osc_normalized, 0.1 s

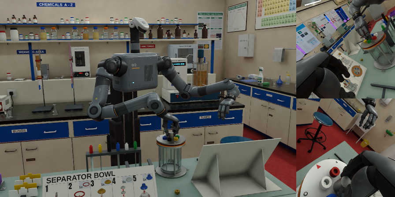R 434 -29 239, 1 2 -100, 26 96 2, 21, tips 17 28 123, 25 65 125, 6 65 125, -14 43 56. L 511 341 281, 11 -33 -94, -31 88 -35, 33, tips 17 -22 123, 26 -71 124, 6 -71 124, -13 -40 67. Base. Camera 1495 -996 730, -78 59 -20, 61 79 -2

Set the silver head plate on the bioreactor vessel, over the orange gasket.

[-0.003, -0.001, -0.020, 0.000, -0.004, 0.000, 0.87, 0.000, 0.000, 0.000, 0.000, 0.000, 0.000, 0.000, 0.000, 0.000, 0.000, 0.000, 0.000, 0.000, 0.000, 0.000, 0.000, 0.000, 0.000, 0.32, 0.000, 0.000, 0.000, 0.000, 0.000, 0.000, 0.000, 0.000, 0.000, 0.000, 0.000, 0.000, 0.000, 0.000, 0.000]
